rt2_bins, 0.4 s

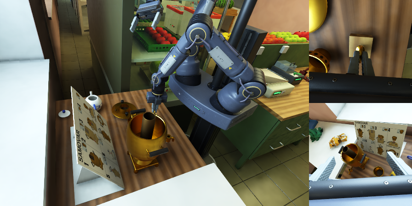R 382 -209 535, 65 49 -58, 33 -87 -36, 110. L 301 -130 83, 0 1 -100, -92 39 0, 6. Base. Camera 834 453 752, -53 -59 -61, -80 58 14

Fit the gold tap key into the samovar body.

0 128 128 128 128 128 128 0 129 133 169 128 128 130 255 128 128 128
